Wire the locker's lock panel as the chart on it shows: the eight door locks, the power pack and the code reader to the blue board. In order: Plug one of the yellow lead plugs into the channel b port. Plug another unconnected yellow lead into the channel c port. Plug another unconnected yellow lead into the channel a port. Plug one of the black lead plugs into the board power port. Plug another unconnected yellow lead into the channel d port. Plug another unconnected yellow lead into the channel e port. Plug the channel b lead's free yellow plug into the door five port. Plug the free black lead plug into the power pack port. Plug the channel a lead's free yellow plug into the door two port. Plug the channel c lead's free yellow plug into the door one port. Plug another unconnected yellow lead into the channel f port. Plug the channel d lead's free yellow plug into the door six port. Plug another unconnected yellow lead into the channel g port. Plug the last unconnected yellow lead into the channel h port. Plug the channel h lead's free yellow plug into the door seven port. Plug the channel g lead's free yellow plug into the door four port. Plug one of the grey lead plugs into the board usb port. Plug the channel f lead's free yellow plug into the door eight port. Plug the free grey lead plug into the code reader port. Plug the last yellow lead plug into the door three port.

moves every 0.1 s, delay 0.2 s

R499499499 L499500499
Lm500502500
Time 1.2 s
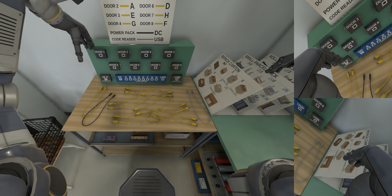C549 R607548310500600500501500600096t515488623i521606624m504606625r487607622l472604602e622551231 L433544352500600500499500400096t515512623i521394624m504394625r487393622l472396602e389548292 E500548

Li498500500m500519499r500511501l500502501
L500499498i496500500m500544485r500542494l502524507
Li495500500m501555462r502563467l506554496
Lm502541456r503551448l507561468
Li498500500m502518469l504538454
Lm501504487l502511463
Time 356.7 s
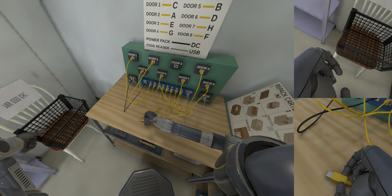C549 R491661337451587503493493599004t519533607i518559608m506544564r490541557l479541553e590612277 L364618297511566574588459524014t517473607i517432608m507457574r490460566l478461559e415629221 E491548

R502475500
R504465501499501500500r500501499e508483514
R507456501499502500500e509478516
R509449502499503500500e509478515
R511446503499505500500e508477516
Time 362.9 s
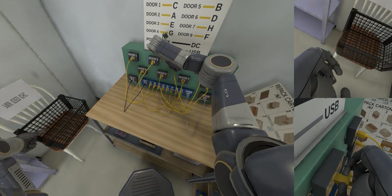C549 R544589396518588544595495469004t516533607i518560609m506545563r490542556l478542551e555548321 L365619297511566574588459524014t517473607i517432608m507457574r490460566l478461559e415629220 E491548

Rt500497501i500503500
Rt500496500i500504500
Rt500493500i499508499m500499503r500499502l500499501
Rt500496500i499506499m500500506r500497503l500499504
Rt501498499m500500506r500499506l500499503
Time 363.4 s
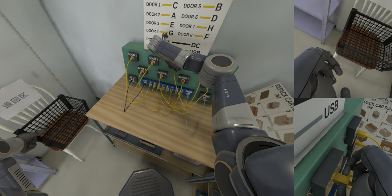C549 R544589396518588544595496469010t516529607i518563609m506545563r490542556l478542551e555548321 L365619297511566574588459524014t517473607i517432608m507457574r490460566l478461559e415629220 E491548

R501499498m500500506r500499504l501499505
R500497495m500499505r500500503l500500503
R498493491i500499500m500499504r500500502l500500503
R499491482500499500500r500500502l500500502e511491497
R501491473500497500500r500500504l501499502
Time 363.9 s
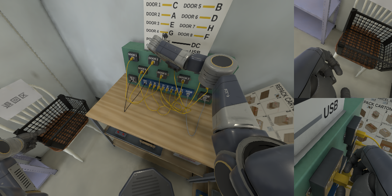C549 R544588395518588544595495469015t517526606i517568608m506543572r490540562l478540557e557547321 L365619297511566574588459524014t517473607i517432608m507457574r490460566l478461559e415629220 E491548

R508494463501496501500m500500501r500500502l501500501e535488489
R517499455501495502500r500500502l501500501e546485482
R527508450502493503500l500500501e556490474
R535517448503492505500e562507468
R541522449503493506500e565523461
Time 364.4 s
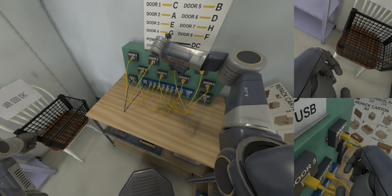C549 R548586377514587547597497477014t517526606i517568608m506543574r490540566l479540559e579541312 L365619297511566574588459524014t517473607i517432608m507457574r490460566l478461559e416630220 E491548

R543524451504494508500e563523450
R545527455506494510500e560522436
R547529458507495511500e553524423
R547530463507495512500e543526411
R546531468508495513500e530529402 Le501500501
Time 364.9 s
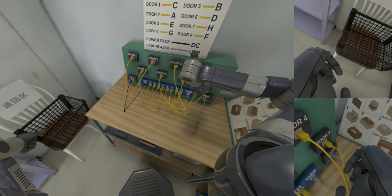C549 R572601349492582557598516491014t517526606i517568608m506543574r490540566l478539560e612552280 L364618297511566574588459524014t517473607i517432608m507457574r490460566l478461559e415629220 E491548

R542528473508496512500e514527405
R536524479507496510500e500520421
R530521485505497509500e496483444
R523516490504498507500e494439476
R516510492503499505500e492438496
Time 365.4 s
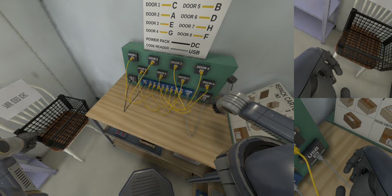C549 R592616337471569566593537503014t517526606i517568608m506543574r490540566l478539560e619560236 L364618298511566574588459524014t517473607i517432608m507457574r490460566l478461559e415630221 E491548

R508504496e495468500
R503500498500500501500
hold
hold
hold
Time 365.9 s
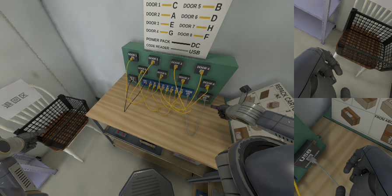C549 R597618335467566567591541505014t517526606i517568608m506543574r490540566l478539560e617543234 L364618298511566574588459524014t517473607i517432608m507457574r490460566l478461559e415629221 E491548

hold
hold
hold
hold
hold
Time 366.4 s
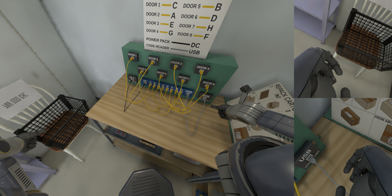C549 R597618335467566567591541505014t517526606i517568608m506543574r490540566l478539560e617543234 L364618298511566574588459524014t517473607i517432608m507457574r490460566l478461559e415629221 E491548

hold
hold
hold
hold
hold
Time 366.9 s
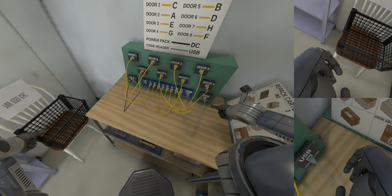C549 R597618335467566567591541505014t517526606i517568608m506543574r490540566l478539560e617543234 L364618298511566574588459524014t517473607i517432608m507457574r490460566l478461559e415629221 E491548

done
